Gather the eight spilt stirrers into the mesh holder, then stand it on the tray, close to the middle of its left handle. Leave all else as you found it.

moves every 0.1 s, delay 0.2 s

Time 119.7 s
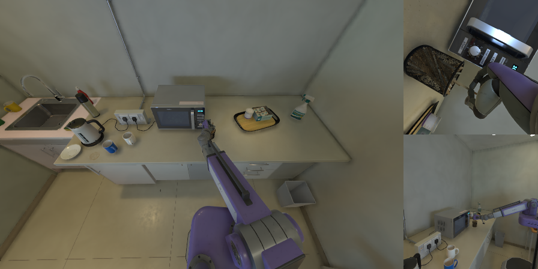C551 R521690424575528560437500578000t517540604i520553602m507533575r492529568l483530560e510662351

hold
R500501499
hold
hold
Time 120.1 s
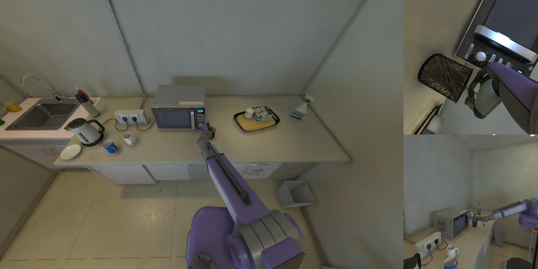C551 R521693423575528560437500578000t517540604i520553602m507533575r492529568l483530560e509665351

hold
hold
hold
Rt500503498i500498499
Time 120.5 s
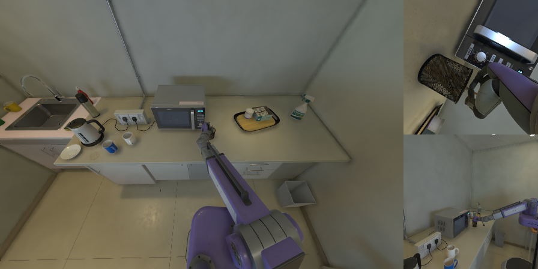C551 R521693424575528560437501578000t517540604i520553602m507533575r492529568l483530560e509665351

Rt500501500i500499500r500500499l500501500
Rt500499500i500501500r500500501l501500500
Rr500500501l500500501
Rt500497501i499504501m500500503r500500502l500500502
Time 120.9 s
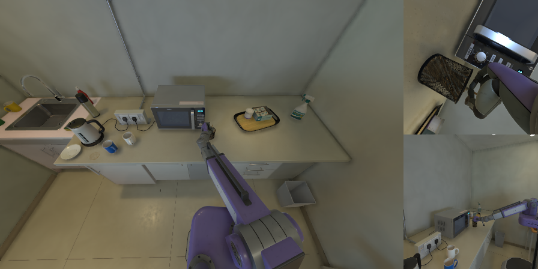C551 R521693424575528560437501578000t516539604i520553602m507533575r492530568l483531560e509665351

Rt501494501i499507502m500501503r499500503l500500504
Rt501491501i498510502m500501503r499502505l500500505
Rt501494500m500501503r499502505l500501507
Rt500498499m500501503r500501503
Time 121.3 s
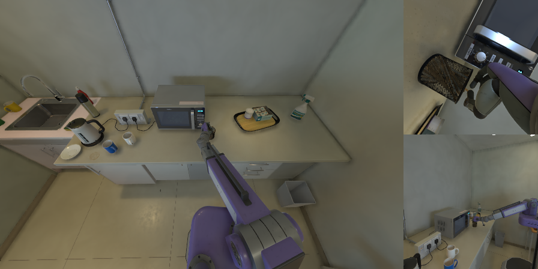C551 R521693424575528560437501578000t517535605i519558604m507533577r492530570l483530562e509665351

Ri500501500m500501503r500501503l500502505
R501497499500499500500m499501503l500501502
R501491497499497500500m499501503r499500502l500501502
R501483494496494501500m500501503l500501502
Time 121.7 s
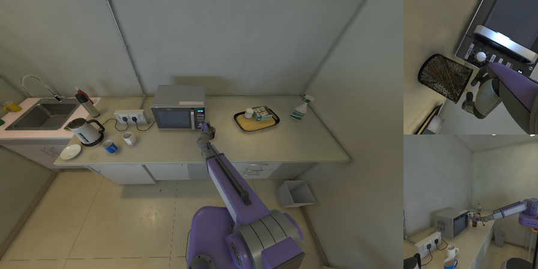C551 R521693424574528561437501577002t517532604i518564605m507535581r492532576l482532569e509665351

R501473489493490503500m500501503
R500468487492488504500m500501503
R500469488493487503500m500501503
R499473491493487503500
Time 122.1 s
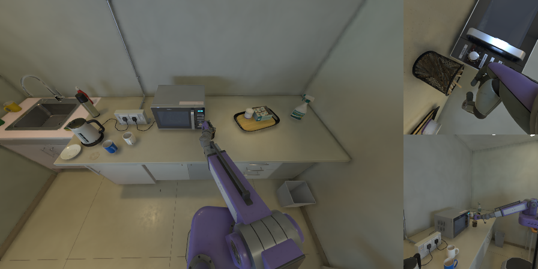C551 R520684420566535566428504569003t517532604i518564605m506536584r491532578l482532570e515653346

R499476494493488503500
R499480498494490503500
R500483501494490502500
R500485501494490502500
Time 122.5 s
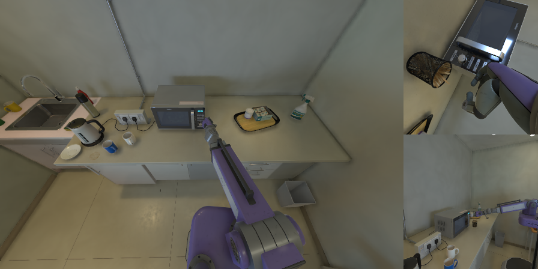C551 R519675418553544572418507556003t517532604i518564605m507536586r491532578l482532570e522641344

R501486499493488503500
R502487497491486504500
R505490494490483505500
R507497489490482505500
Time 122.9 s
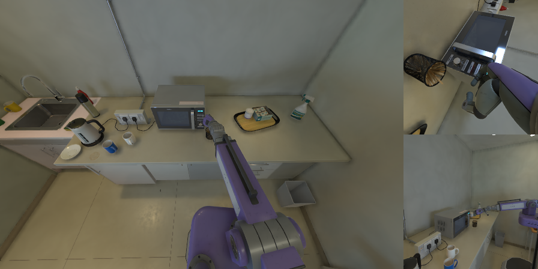C551 R519671418543551574411509545003t517532604i518564605m507536586r491532578l482532570e526636346

R509508483490481505500
R509517478490482504500
R506523474489482505500
R503526472489482505500
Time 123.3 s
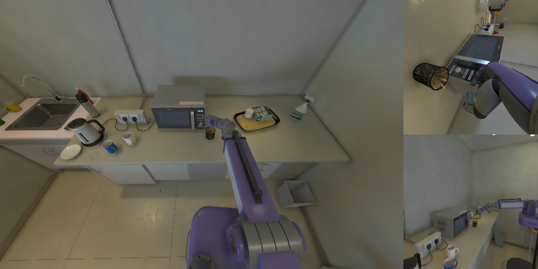C551 R521672412519565574402508518003t517532604i518564605m507536586r491532578l482532570e540631348

R500525478489482504500
R499521489489484504500
R498516499491487503500
R499511506493491502500
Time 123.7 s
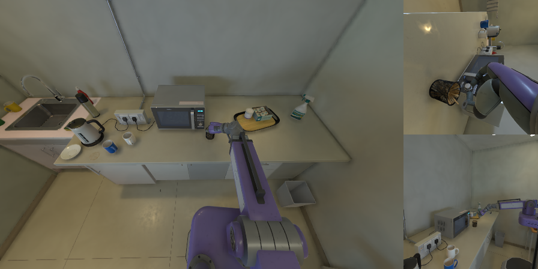C551 R520681404500573568400503496003t517532604i518564605m507536586r491532578l482532570e547635349

R499506506496495501500
hold
hold
hold
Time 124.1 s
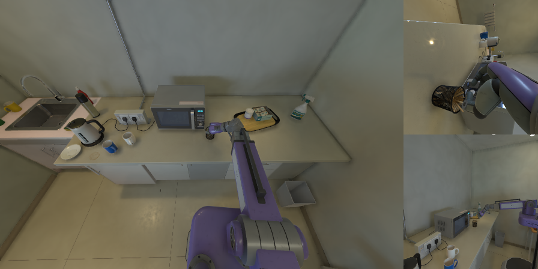C551 R519685406491578561401500485003t517532604i518564605m507536586r491532578l482532570e550639358

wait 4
R500500499
hold
hold
hold
Rt500499502i499502503m500501502
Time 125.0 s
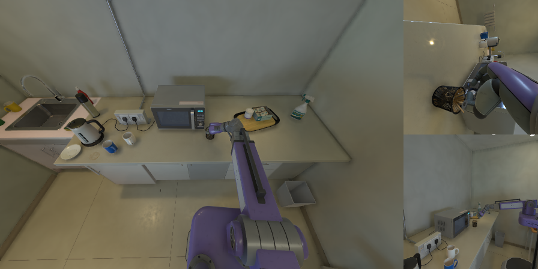C551 R519685406491579561401500485003t517532604i518564605m507536586r491532578l482532570e550639358

Rt501492509i499511511m499506511r500501506l500500502
Rt502478516i500525515m498522528r498511526l498506517
Rt499466516i500534511m496550535r496541542l494527532
Rt497467510i504529504m498560525r495566535l491556530
Rt499478503m500547510r497557518l492561513
Rt500489500m501526500r500536501l494544498
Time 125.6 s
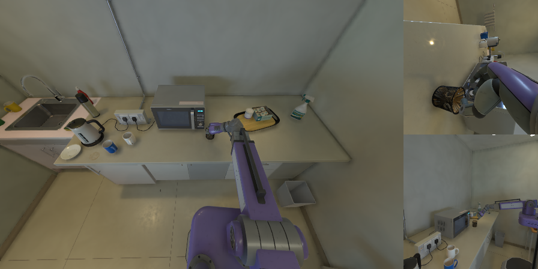C551 R519685406491579561401500485059t518506621i517593620m504568619r486552613l478545595e550639358

Rt499496500r502513498l500517495
Rr501508498l500507496
R500502501t498500500
R500507504
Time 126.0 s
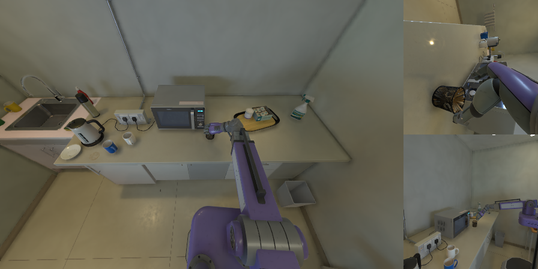C551 R519685406491579561401500485093t516490622i521603619m504605623r487601621l472598600e550639358

R499515510500499500500
R498524515
R497530518
R498531518499500500500
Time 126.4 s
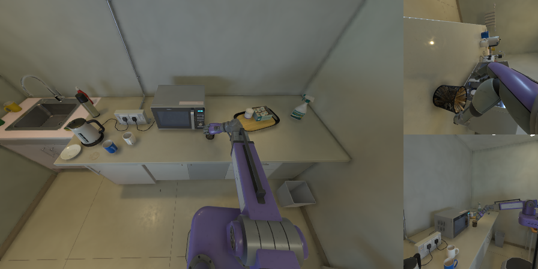C551 R518690409490579561401500484093t515490622i521603619m504605623r487605620l472601599e549644362

R498527516
R499522513
R499515509
R500509506
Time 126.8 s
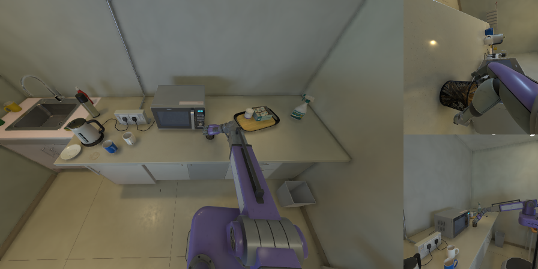C551 R517702416490579560401500484093t515490622i521603619m504605623r487605620l472601599e548653369

R500504502
hold
hold
hold
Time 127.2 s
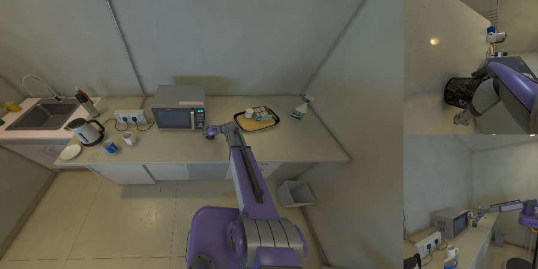C551 R517705418490579560401500484093t515490622i521603619m504605623r487605620l472601599e548656371

R501499500t500502500i500498501m500498500r501499500l500499501
Rt500505500i500495502m500494500r501495500l500496502
Rt500508500i500492503m500491500r500492500l500494503
Rt500510500i500491503m500489500r500490499l501492504
Rt500510499i500490502m500489500r500490499
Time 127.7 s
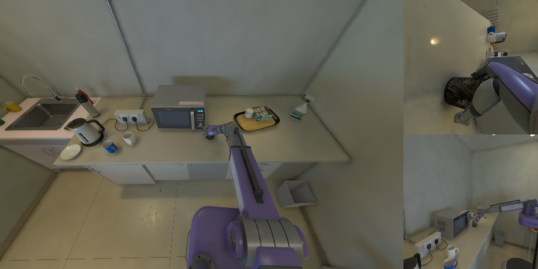C551 R517705418490579560401500484089t515495622i521599621m504600623r488600620l472598600e548656371

Rt500510500i500490502m500489500r500490500l501495502
Rt500510500i500490501m500490500r500490500l500494502
Rt500498500i500497501m500495500r500495500l500497501
Rt500504500i500496500m500501499r500495500l500496501
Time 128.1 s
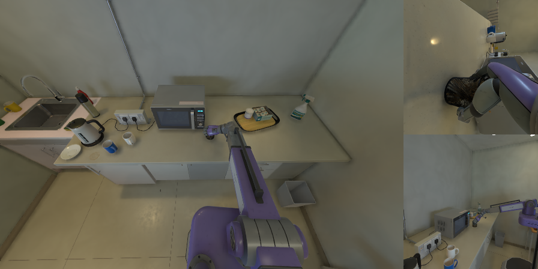C551 R517705418490579560401500484072t515503622i521590623m504589623r488589619l473591603e548656371

Rt501512500i500495501m500500499l500496502
Rt501520500i500491501m500498500
Rm500496500
R500499499t501519499i499488501m500494500l500497501
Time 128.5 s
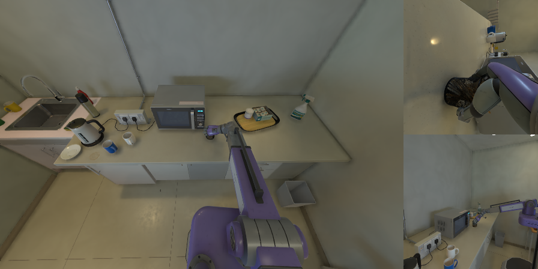C551 R517705418491579560401500484071t515503622i521589623m504588622r488585620l472585605e548656371

R500495499m500495500
R501491499m500496500
R501485499
R501481500
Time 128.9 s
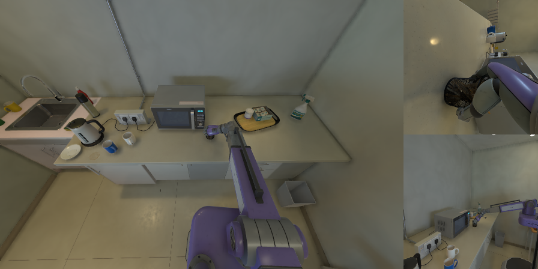C551 R517704418490579560401500484070t515503623i521588623m504587623r487585620l472583606e548654371

R501478500
R501480499
R501487499
hold
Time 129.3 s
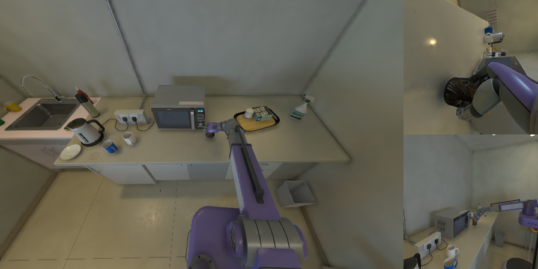C551 R517697418490579560401500484069t516503623i521588623m504587623r487585620l472582606e548648371

Rt499519498
hold
R500499499
R501498497500501500500
R503497494500502500500
